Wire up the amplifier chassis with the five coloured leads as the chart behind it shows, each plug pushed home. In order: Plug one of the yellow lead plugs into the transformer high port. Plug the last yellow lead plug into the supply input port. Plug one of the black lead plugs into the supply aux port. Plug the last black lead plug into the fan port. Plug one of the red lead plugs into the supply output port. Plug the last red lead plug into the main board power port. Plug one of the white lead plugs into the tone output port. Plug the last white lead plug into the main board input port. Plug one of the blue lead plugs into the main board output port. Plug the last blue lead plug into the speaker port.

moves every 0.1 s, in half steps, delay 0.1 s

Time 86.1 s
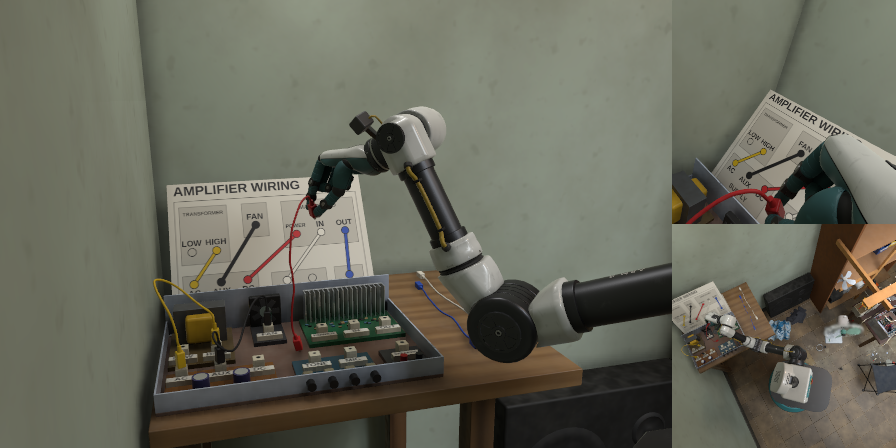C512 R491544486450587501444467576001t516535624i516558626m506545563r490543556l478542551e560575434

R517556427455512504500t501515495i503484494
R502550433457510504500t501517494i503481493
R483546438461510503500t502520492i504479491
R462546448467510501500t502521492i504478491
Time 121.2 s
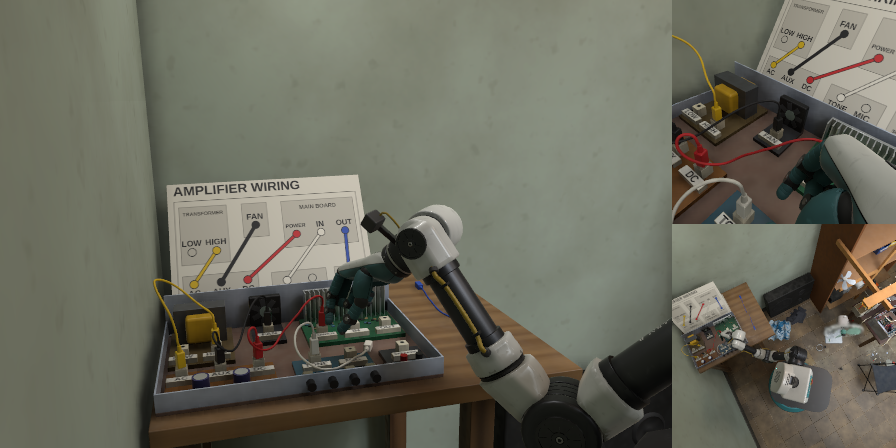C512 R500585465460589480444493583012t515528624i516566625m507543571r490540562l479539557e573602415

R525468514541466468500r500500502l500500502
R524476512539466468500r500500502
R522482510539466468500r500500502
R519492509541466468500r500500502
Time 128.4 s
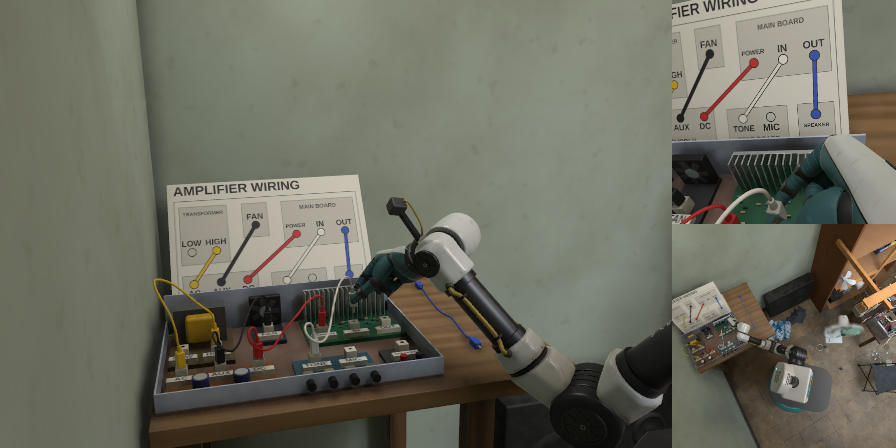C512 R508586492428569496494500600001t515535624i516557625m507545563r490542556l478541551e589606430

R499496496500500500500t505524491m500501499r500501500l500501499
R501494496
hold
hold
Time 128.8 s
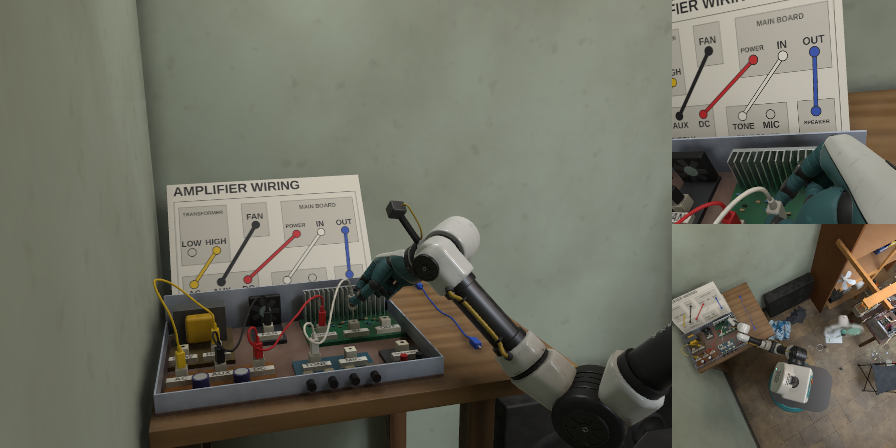C512 R508587492428569496494500600001t516535624i516557625m507546563r490542556l478542551e589606429

hold
hold
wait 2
R504502499
R506508498
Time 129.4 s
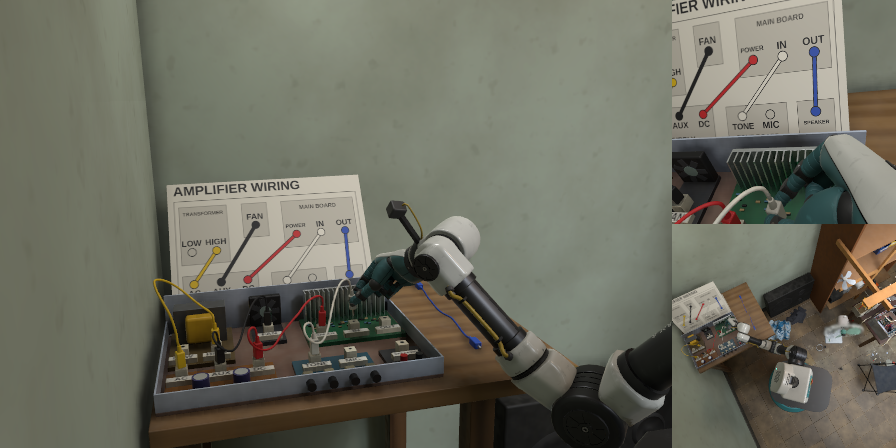C512 R508587492428570496494500600001t516535624i516557625m507546563r490543556l478542551e589606429

R504510499
R499508498
R498506499
R498504499
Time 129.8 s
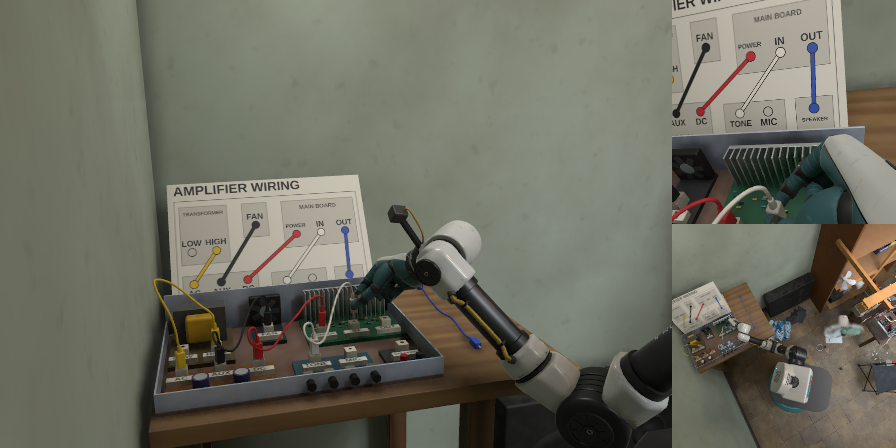C512 R508589492428569496494500600001t516535624i516557625m507546563r490543556l478542551e591607429

R500502500t503524490
R500502500
hold
hold
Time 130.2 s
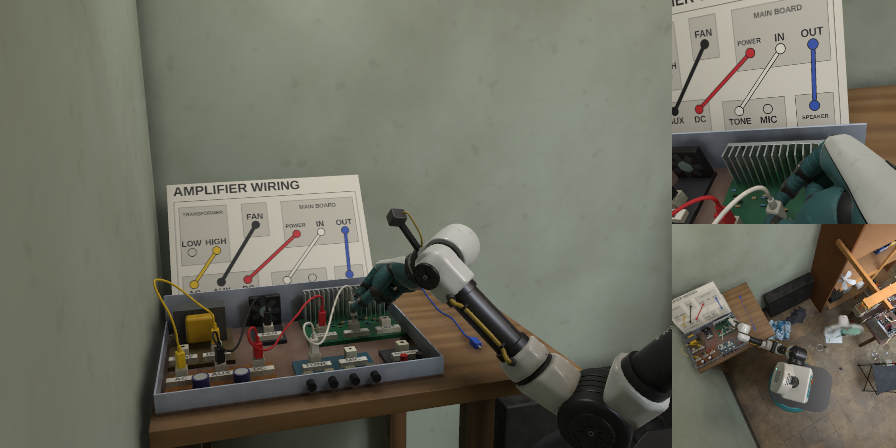C512 R508590493428570496494500600001t516535624i516557625m507546563r490543556l478542551e591607429

R501498498
hold
hold
R501502496t503531485i506471485
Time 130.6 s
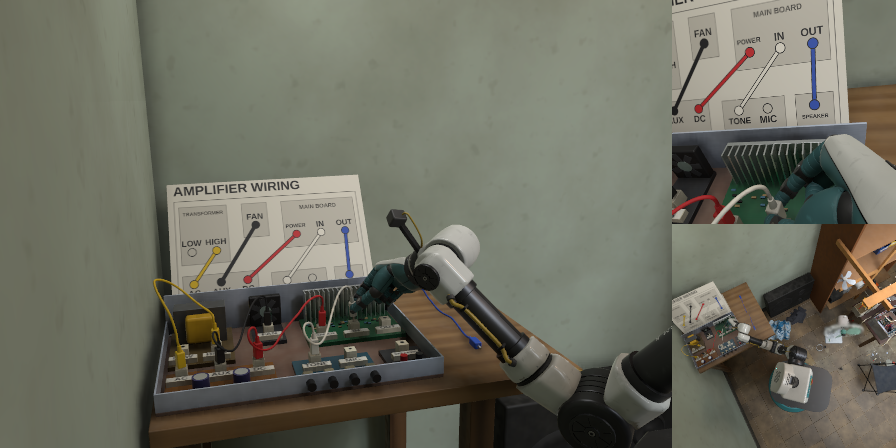C512 R508590493428569496494500600001t516535624i516557625m507546563r490543556l478542551e592608429

R503506495t503532484i506470484
R503510495i506469484
R503512495i506469483
R500514494
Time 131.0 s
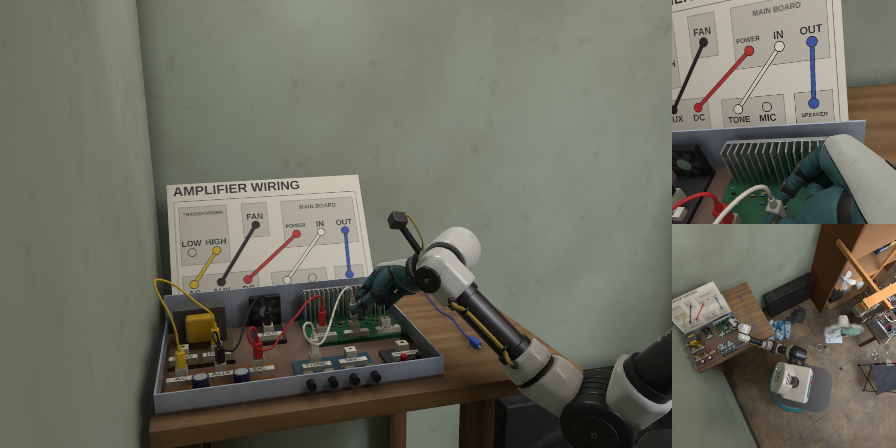C512 R508591492428569496494500600000t516536624i516557625m507546563r490543556l478542551e592608428

R500516494500500500500
R498520494
R499524496
hold
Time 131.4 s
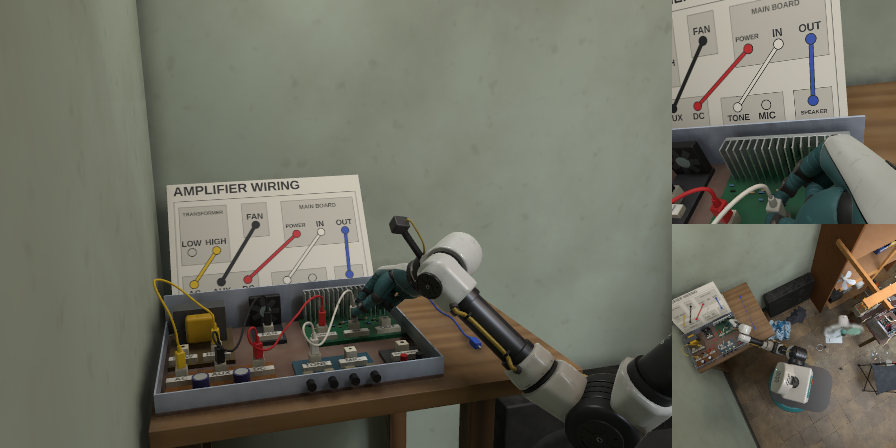C512 R508593492427569497495499600000t516537623i517558625m507546563r490543556l478542551e593609427

hold
hold
R499506498t501516494i502483493
R500498500t500501500i500499500
R502496499t500498500i500502500
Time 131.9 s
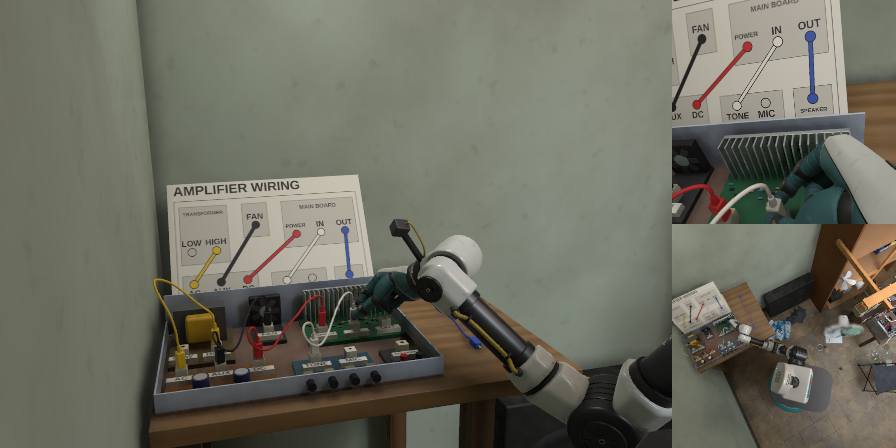C512 R508594492427568497495499600000t517536623i517558625m507546563r490543556l478542551e594609427

R504494499t500497500i500504500
R514482498t500495500i500507500m500500502r500499502l500499501
R523464500502498499500t499494500i499506500m500498506r500497503l501497503
R522440504509494495500t499496500m499499506r500498506l500499504
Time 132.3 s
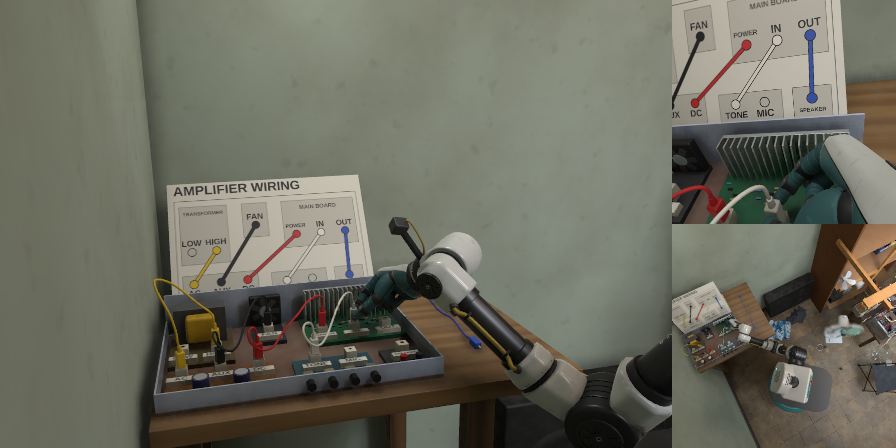C512 R509593492428569496494500600007t517532624i517562625m507546563r490542556l478542551e594609428

R513426509515486487500i499501500m499500506r500499504l500499503
R497426513526478480500t499500500m500500503r500500503l501499506
R488442516532472474500m500500502r500500502
R483454519536468471500m500500502r500500502
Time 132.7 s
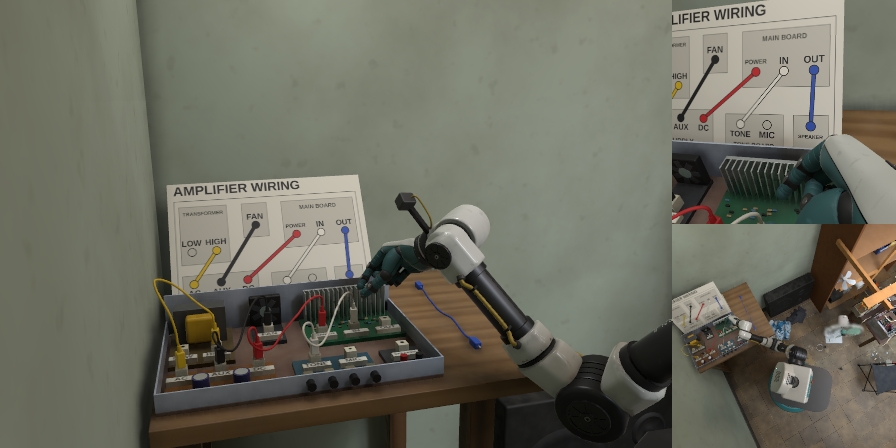C512 R512581495433574497486491599012t516528624i516566626m506544570r490540562l478539556e592604435

R484460525537466471500m500500502r500500502
R493466533537466471500m500500502r500500502
R501474539537466471500m500500502r500500502
R509482547537466471500r500500502
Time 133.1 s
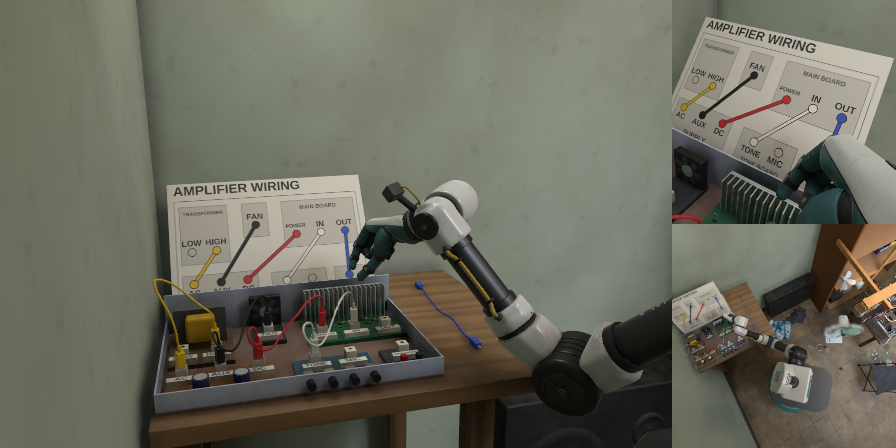C512 R510574500449586504461473588012t515528624i516566626m507544572r490540564l479539559e586597441

R517490551537466471500
R524496556538468473500m500499501
R531502560538468473500
R539508564540466472500
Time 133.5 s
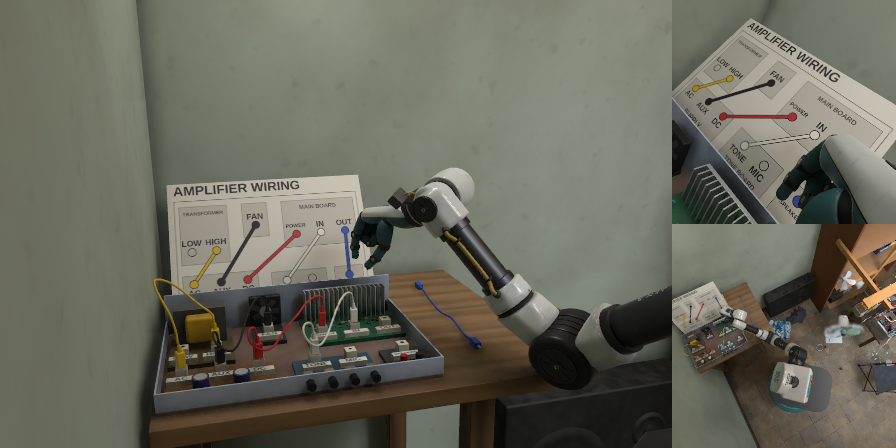C512 R513573511465592516437464569012t515528624i516566626m506544573r490540566l479539559e588591448

R544514567539466470500
R547518564537466471500
R550518561537466471500
R552520558537468471500
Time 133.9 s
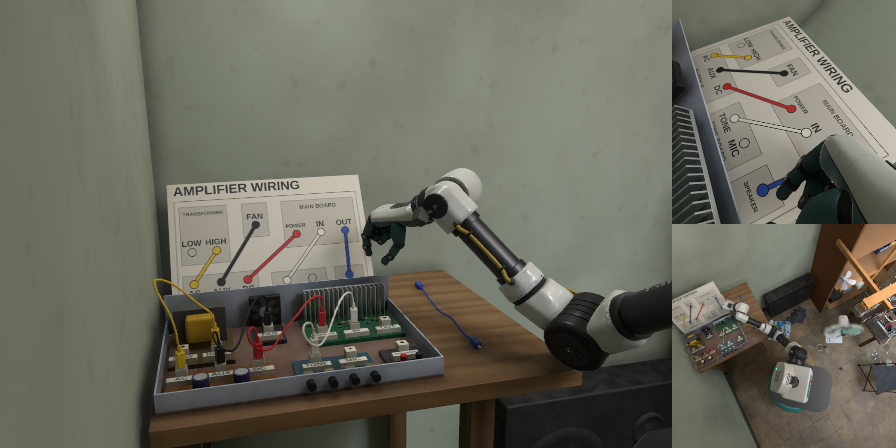C512 R521575525478592534417464542011t515528624i516565626m506543574r490540566l479539559e598588456

R554522558537468471500
R554526558537466471500
R558530558537466471500
R557532555538466473500
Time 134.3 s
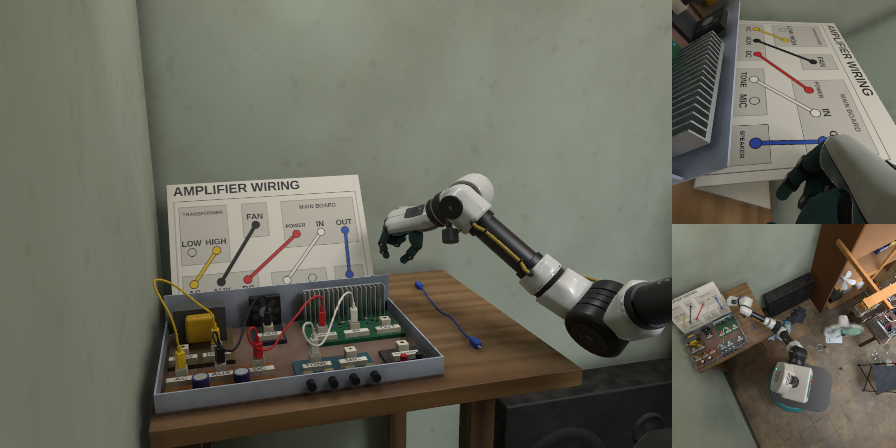C512 R532580538486584552404476514011t515528624i516565626m506543574r490540566l479539559e608585461

R554534551536468473500
R552538550532470474500
R547542549527476478500
R538542537517486487500
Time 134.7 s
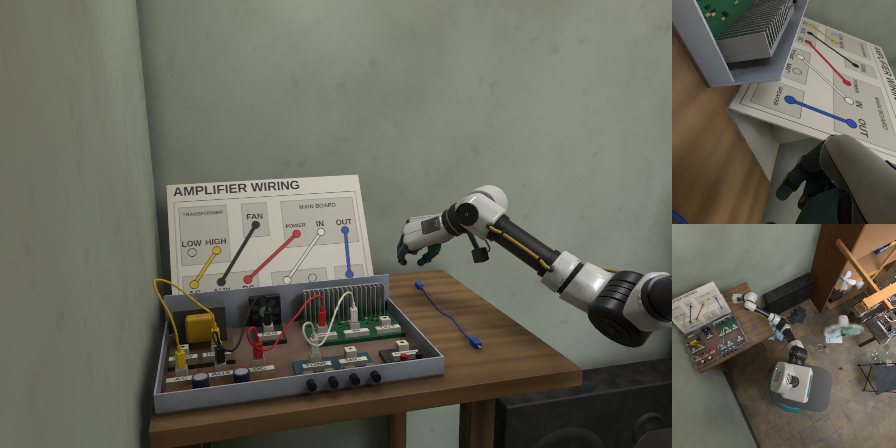C512 R542587550487572568401494489011t515528624i516565626m506543574r490540566l479539559e618583464

R525536522
R512518507
R504504501
hold
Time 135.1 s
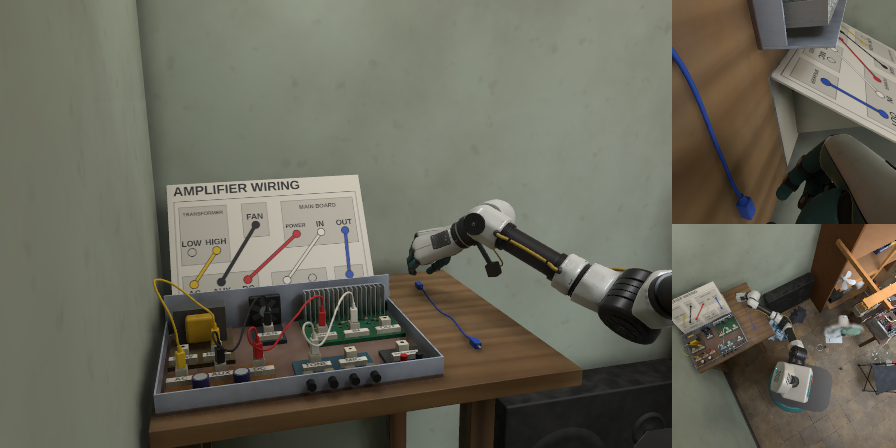C512 R548594556487568572402500482011t515528624i516565626m506543574r490540566l479539559e622582465

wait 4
R501494496
hold
hold
hold
R499508504502498499500
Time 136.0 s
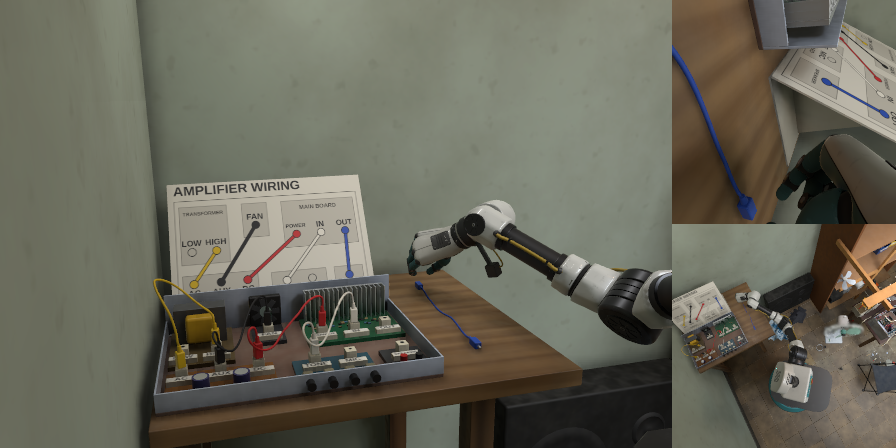C512 R547594556487568572402500482011t515528624i516565626m506543574r490540566l479539559e622582465

R497520511
R494532514
R495532512
R497528505
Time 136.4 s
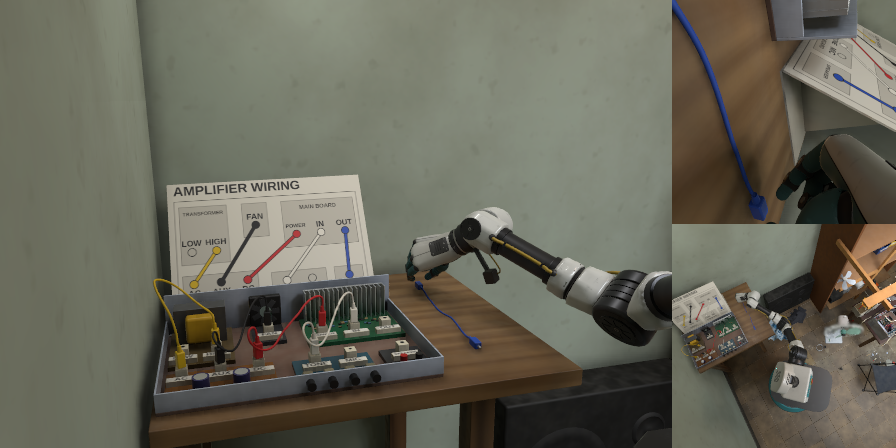C512 R547599558487568573402501481011t515528624i516565626m506543574r490540566l479539559e619583464

R500518500
R501508498
hold
hold
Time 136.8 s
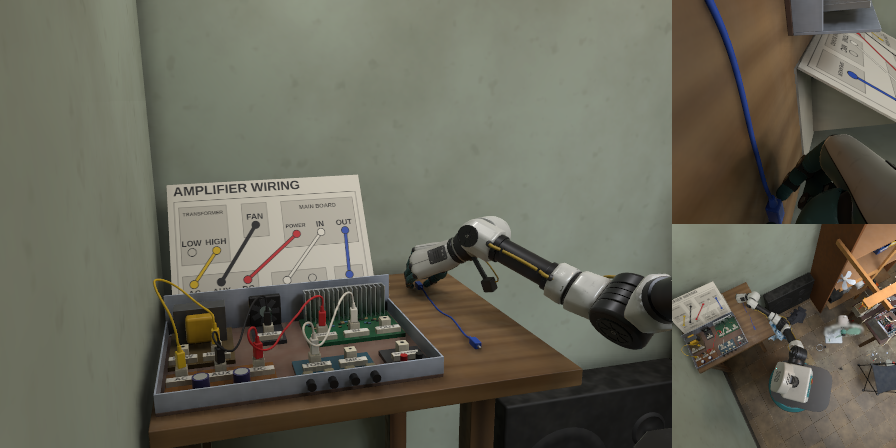C512 R546603559487567573402501481011t515528624i515565626m506543574r490540566l479539559e618584464

hold
Rt500504500i500495500
hold
Ri500494500
Rt500503501i501493500
Rt500503500i501493499
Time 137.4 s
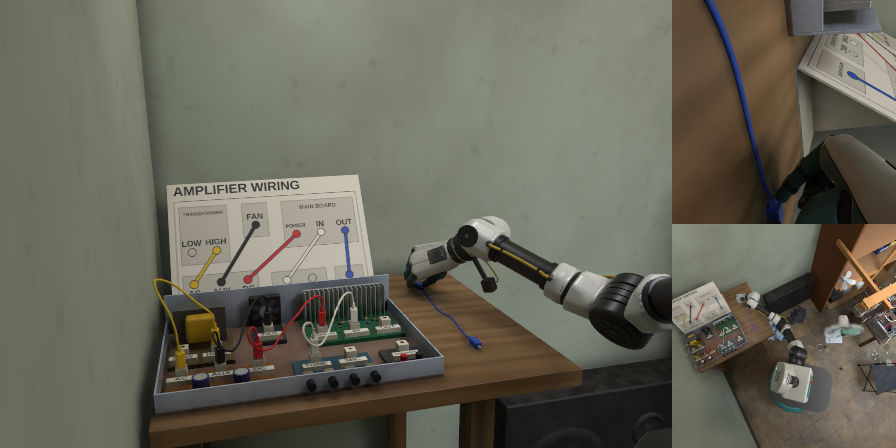C512 R546603559487567573402500481006t515531624i515562626m507543574r490540566l479539559e618584464

Rt500504500i501492499
Rt500505500i501492499
Rt500506498i501492497
R504486499t501515494i503483493m500500498r500500497l500501498
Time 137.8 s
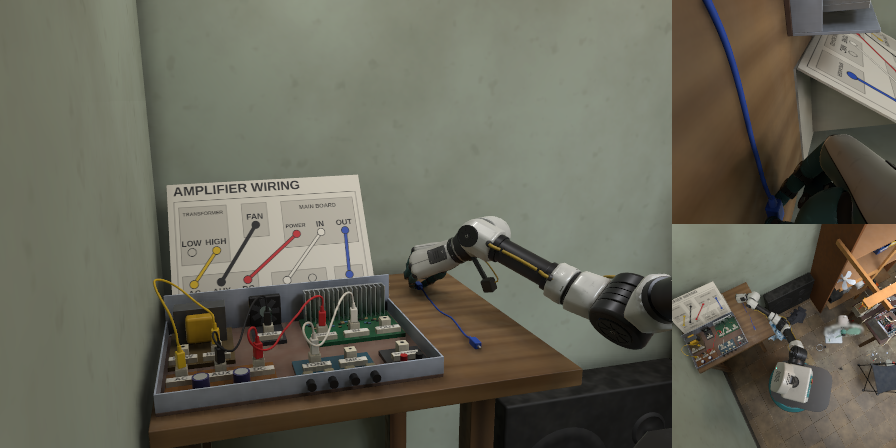C512 R546603559486567573402500481002t515533625i516558627m506543574r490540566l479539559e618584464

R504464499t503524490i505475488m500500497l501500497
R503426495t502522491i504478490m500500497r500500497
R505386488t502514495i503486494m500500497r500500497l501500497
R510362483496500501500t502511497i502489496m500500497r500500497
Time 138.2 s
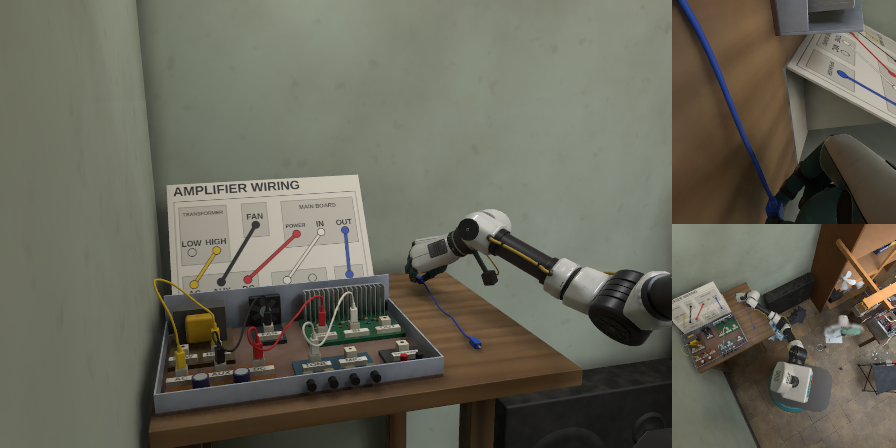C512 R546597559487568572402501481000t515534624i516556626m507543571r490540563l479539557e618582465

R513356480492502502500m500500497r500500497l500500498
R515354479487504504500t502512496i501487495m500500497r500500497l500500498
R512354478483506507500t502511497i501488496m500500497l500500498
R512352476477508508500t502513496i502487495m500500497r500501497l500501498
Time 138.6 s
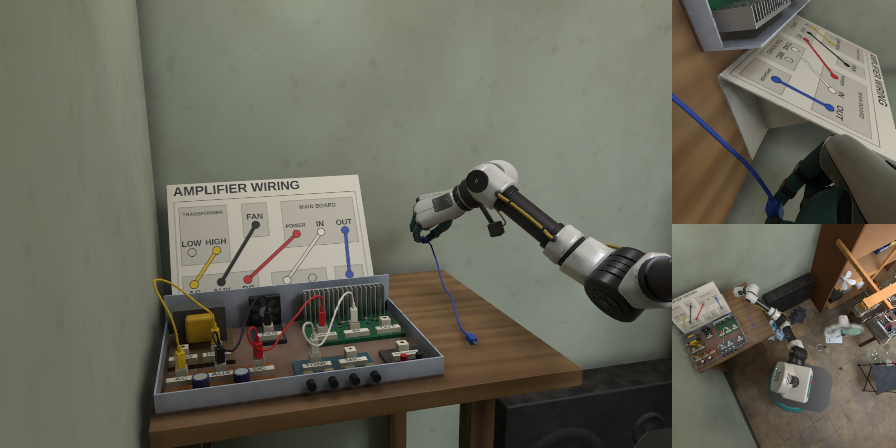C512 R548571556487570570402498483001t515534624i517557626m507543568r490540560l479539554e617573470

R509356474476510509500t502511497i502488496m500500497
R511372457474510510500l500501499
R516396431472512510500m500501498r499501499l500501499
R520428401470512513500
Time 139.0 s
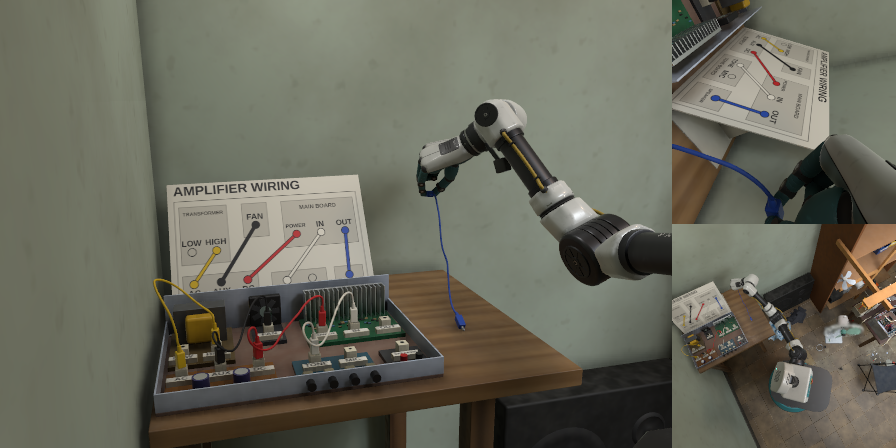C512 R550545551486580559401490489001t515534624i517557626m507543564r490541557l479540552e607558473

R523456381471512514500t502513496i502487495r500501499l500501499
R522474379472512512500t502516495i502484494m500501499r500502499
R517484399474510511500t502518494i502482493
R510480431476508511500t503521492i503480491
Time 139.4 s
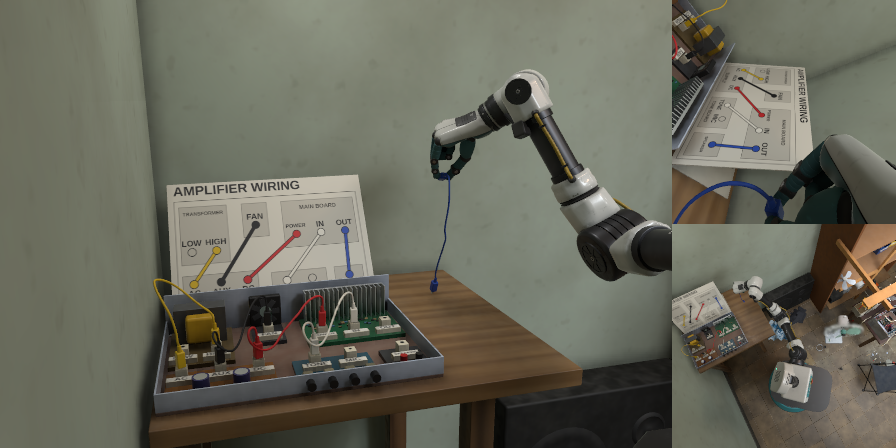C512 R554535530483588544402481501001t516534624i517557626m507545563r490542556l478541551e618559474

R507474465479506512500t503523491i504477490
R504470486480502512500t504525490i505475489
R507472496483500513500t503518494i503482493
R508480498485498513500t502511497i501489496l500501500
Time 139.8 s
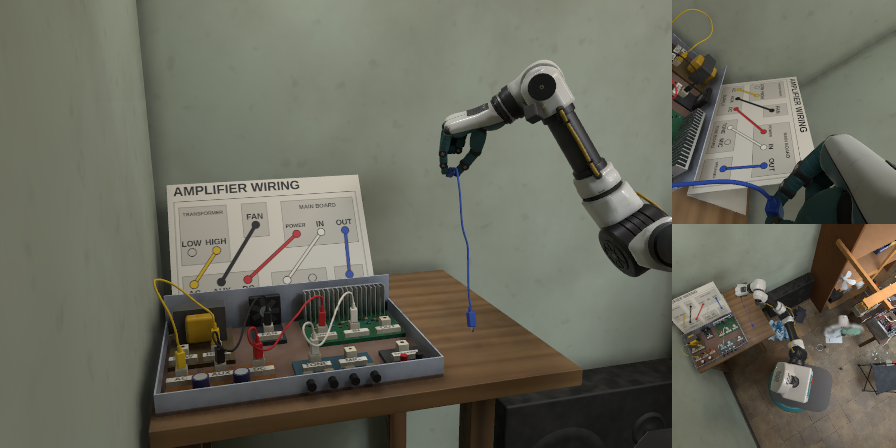C512 R556531521478592532404474508001t515535624i517557626m507545563r490543556l478541551e625556475

R510490497485496513500
R507502496487496512500
R507512496487494512500t502512496
R507522496486494510500
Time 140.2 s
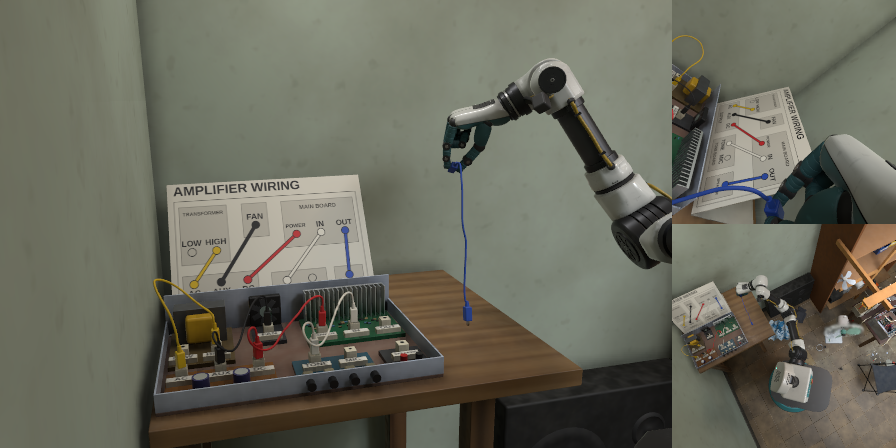C512 R557529520470593522406467509002t516534624i517557626m507545563r490543556l478542551e632554475

R510528497484494509500t502513495i501487495
R508530498483494507500t502512496i501488496
R506528498483496507500t502513496i501487495
R501524498481498505500t502512496i502489496
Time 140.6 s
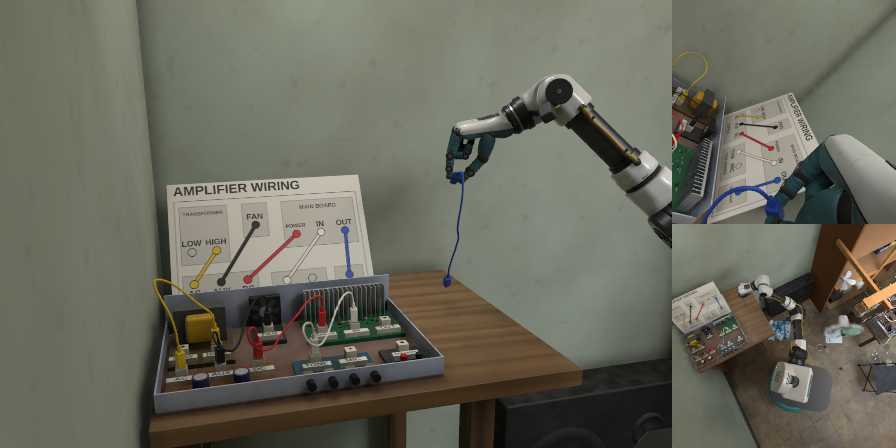C512 R558535520464592511408463509002t516534624i516557626m507545563r490543556l478542551e646549473

R500518494478500502500
R496516487475498499500
R493520477472498496500
R488530466467498495500
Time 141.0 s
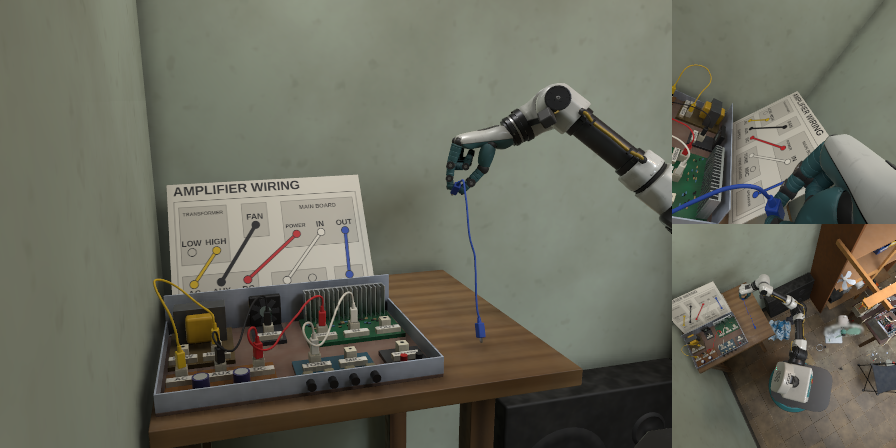C512 R558540518462592497408463514002t516534624i516557626m507545563r490543556l478542551e648548472

R485544454464500491500
R483554447464500489500
R481558439464500489500
R477554442466502491500
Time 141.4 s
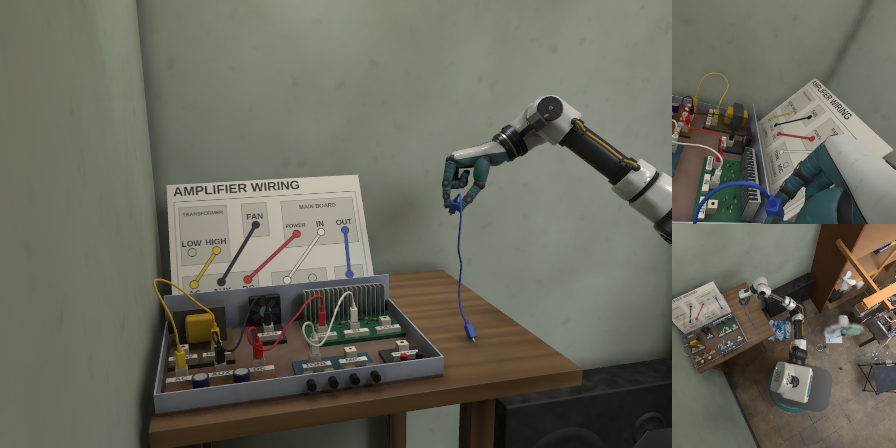C512 R555549510467591476407471521002t516534624i516557626m507545563r490543556l478542551e647551472

R471546448469504492500t502513496i502487495
R462540461473508493500t502511497i502488496
R452538470476512494500
R445540482480520495500
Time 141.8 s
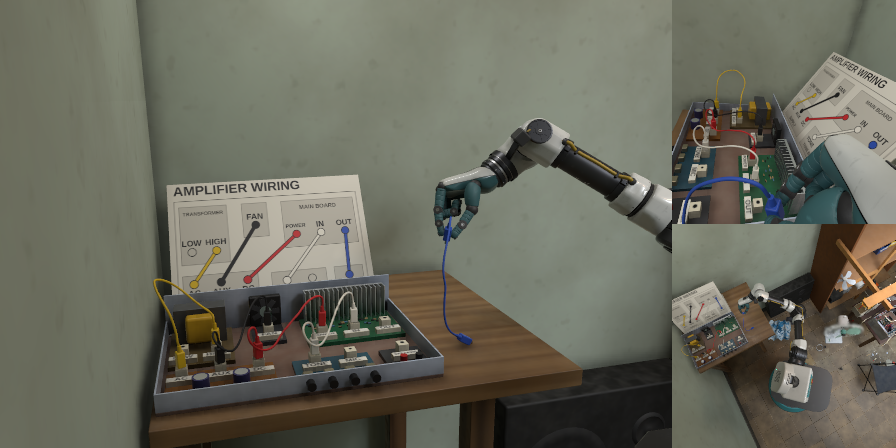C512 R550559500471586457406482528002t516534624i516557626m507545563r490543556l478542551e646555472

R439548490481528497500
R439556497481536497500
R441564496481542497500
R443568495485542498500t502515496i502486495
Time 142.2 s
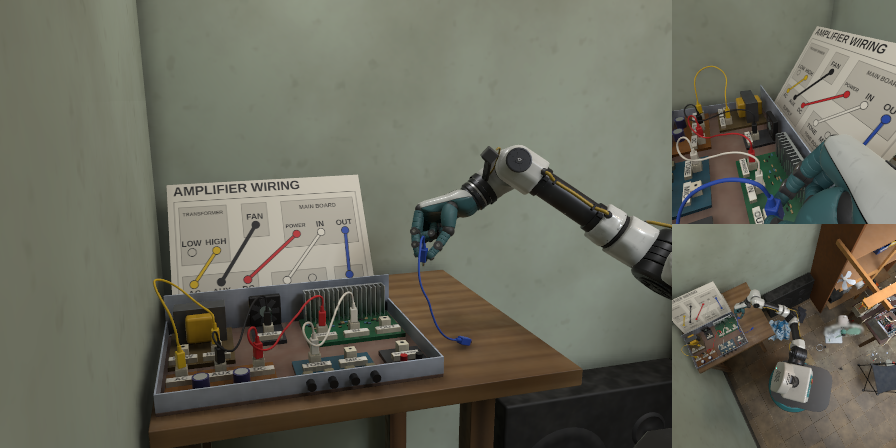C512 R538569498465580451412490546002t516534624i516557626m507545563r490543556l478542551e637569470

R445570495487542497500t502517494i503483493
R451564495489536499500t502519493i503481492
R459556495491530498500t502521491i503478490
R472538497496518499500t503523491i503476489
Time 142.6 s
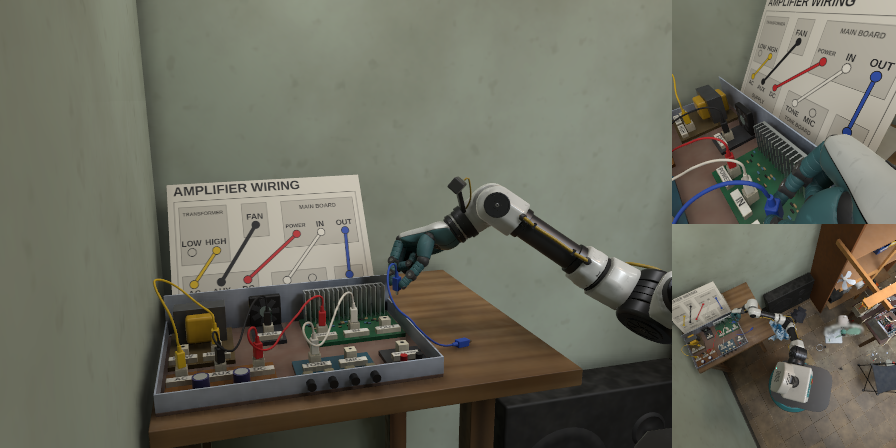C512 R527582497453575454428497569001t516535624i518557626m507545563r490543556l478542551e628584464

R487522497t502516494i502483493
R498510499t502510497i500488496
Rt502511497
hold
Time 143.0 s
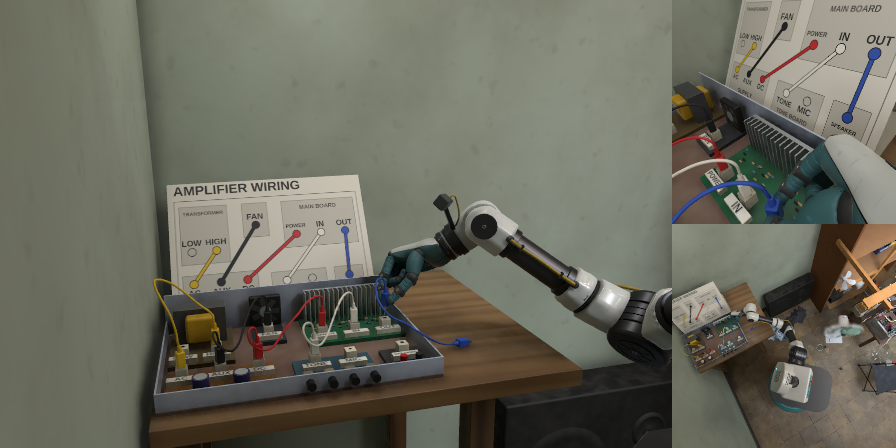C512 R523588497450574456433499575001t516535624i517557626m507545563r490543556l478542551e624590460

hold
hold
R503502495500502508500
R505510495499502517500
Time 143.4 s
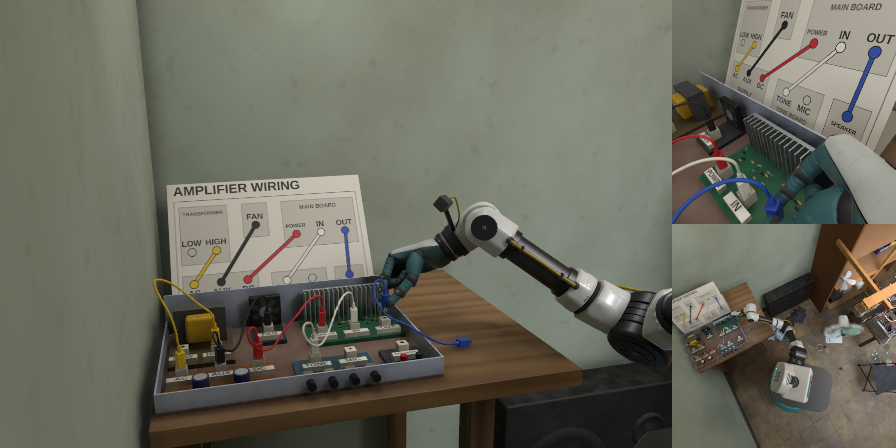C512 R523589497450575456433499575002t516534624i516557626m507545563r490543556l478542551e624590460

R503512495498500515500
R498506499
R493504498
R493504498
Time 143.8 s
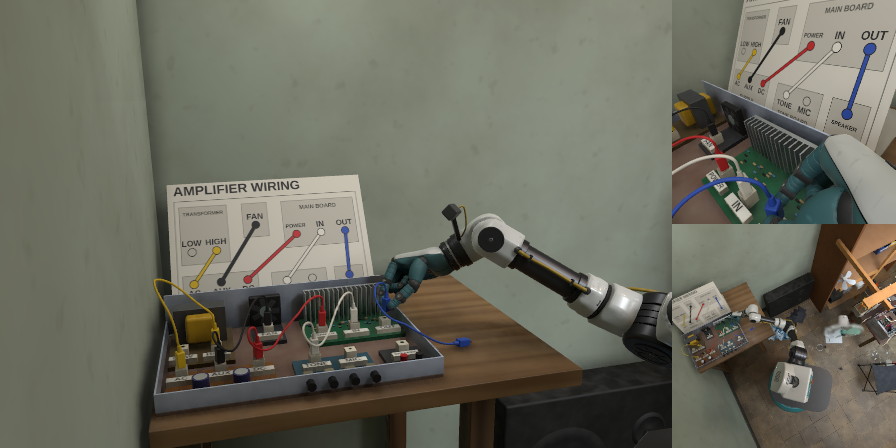C512 R523591497444570456434494575002t516534624i516557626m507545563r490543556l478542551e629590459

R498504499
R500502500
hold
hold
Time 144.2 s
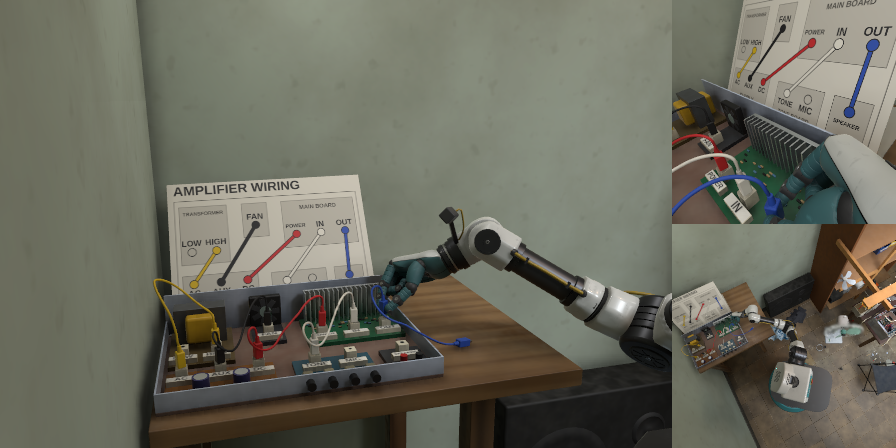C512 R522592497444570456434494575002t517534624i516557626m507545563r490543556l478542551e628591458

Rt500514495i503486494
Rt500517494i503483493
Rt500519493i504481492
R501500496t500523491i504477490
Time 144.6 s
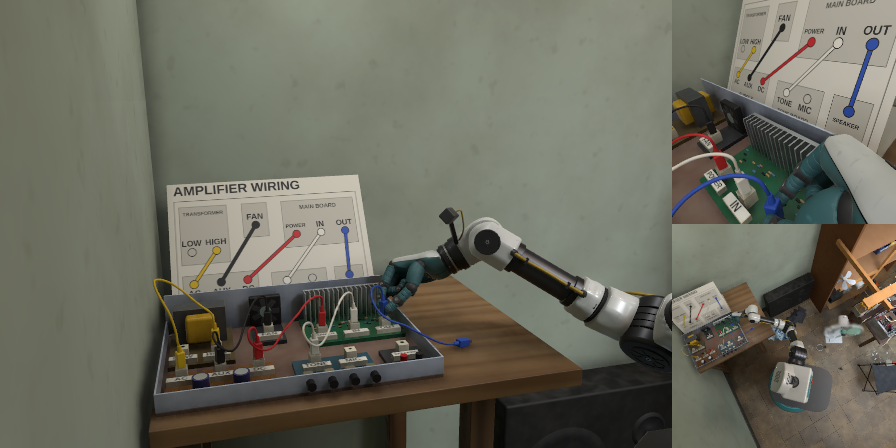C512 R522592497444570456434494575002t517534624i516557626m507545563r490543556l478542551e628591458

R503504495t500522491i502478490
R501506496t501524490i500476489
R501510496t502527488i503474487
R501512496t503529486i504471484
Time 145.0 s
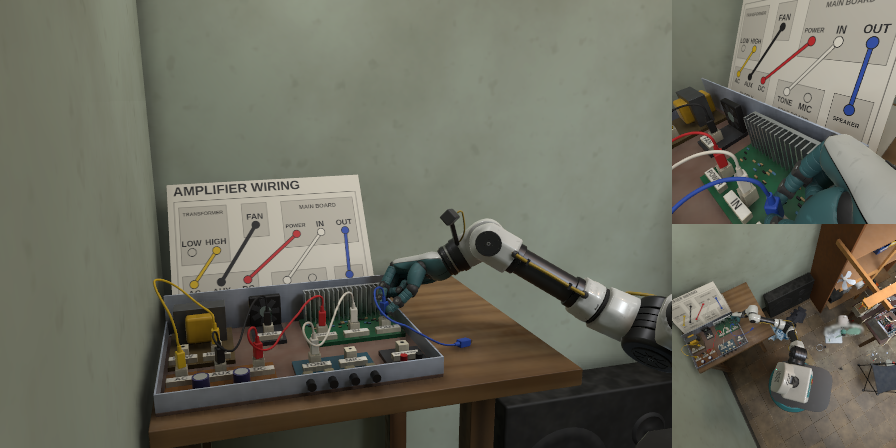C512 R522593497444570456434494575000t516536624i518556626m507545563r490543556l478542551e628591458

R503516495t503532484i506467481
R503518495
R503520495t503531485
R501518496
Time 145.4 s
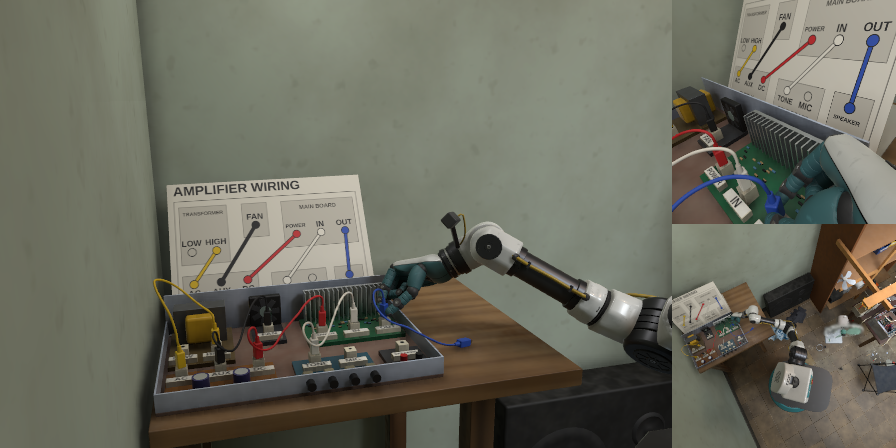C512 R522594497443570456434493575000t517536623i517557626m507545563r490543556l478542551e629592458

hold
hold
hold
R497506497t501517494i503482493
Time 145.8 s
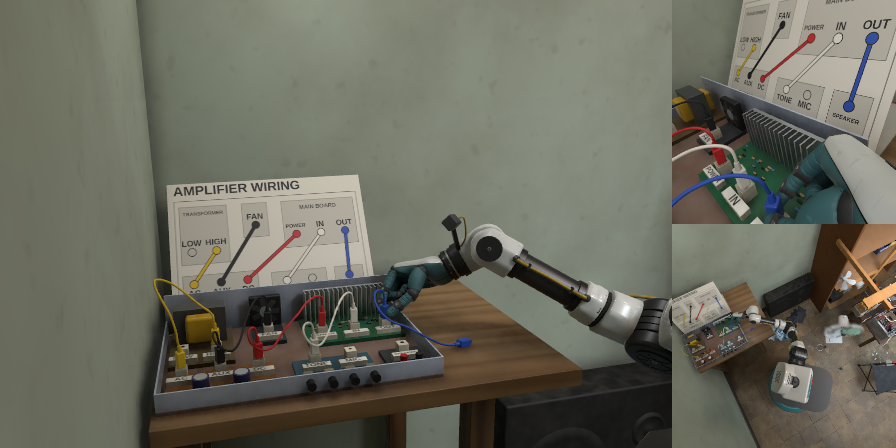C512 R522595497443569456434493575000t517536624i517557626m507545563r490543556l478542551e629592457

R495500497t499500500i500499500
R496498499t500498500i499502500
R499496498t500497500i499504500
R510486507t499494499i498509499m500499503r500499502l500499501
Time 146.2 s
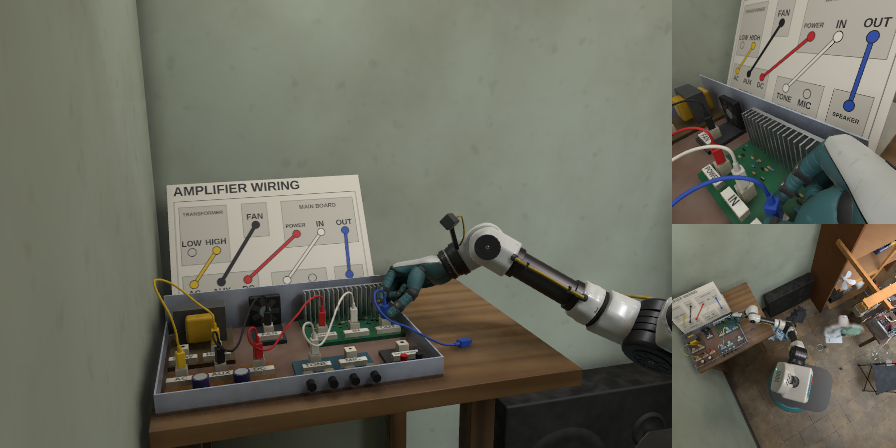C512 R522595497444570456434494575004t517532624i517558626m507545563r490543556l478542551e628592458

R526476518t498494500i498507500m500498504r500497503l501498505
R548472538506500498500m500500506r500498506l500499503
R570476555513502496500t499500501i499501500m500500503r500499504l501498505
R579482567525504485500m500498504l500500503
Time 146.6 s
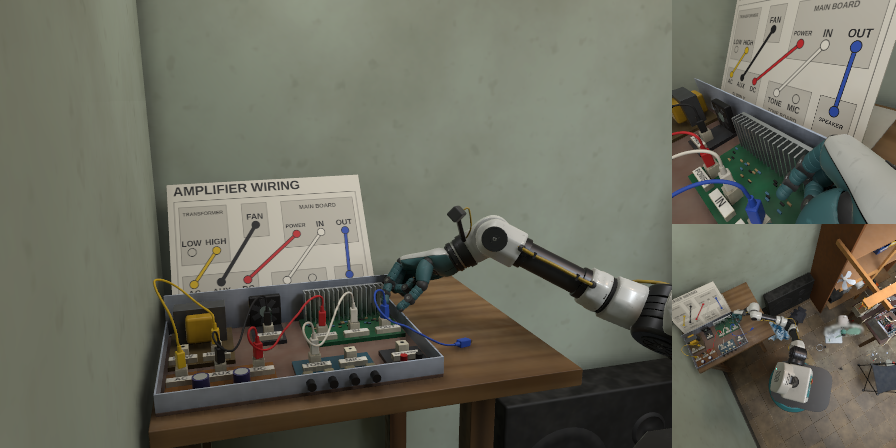C512 R528592503444571457434493575013t516526624i515566626m507544567r490540560l478541554e633587461

R577492566534506472500m500498504r500500502
R572500565542508463500r500500502l500500502
R573506560543508461500t499500500r500500502
R575510552543510461500m499501502r500500502
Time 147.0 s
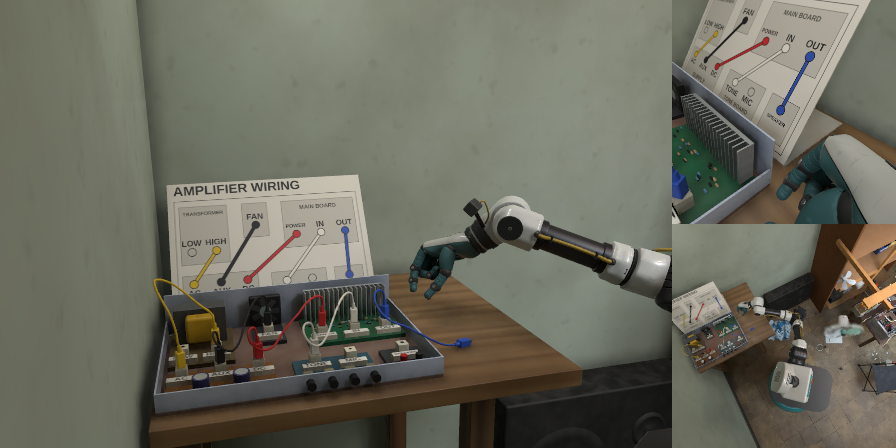C512 R543592517458588478435488575011t516528625i515566626m507542571r490541563l478540558e644575466

R572508536541510461500r500500502l501500501
R562506505540510458500r500500502
R548502478537512456500m500501502l501499501
R526496453530512460500
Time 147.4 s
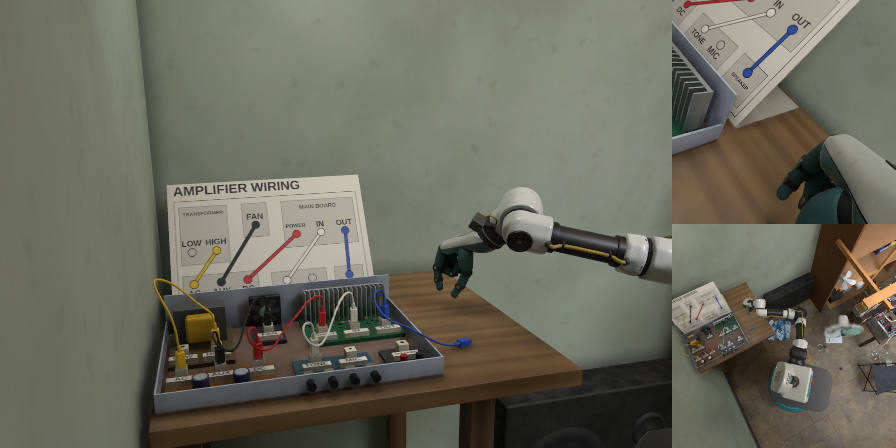C512 R558594523483598505436485576011t515528625i515566626m506543573r490540565l479540559e652568466

R509490437525510464500i500499500
R497484430519508465500
R488484429518508468500
R482486428514506469500
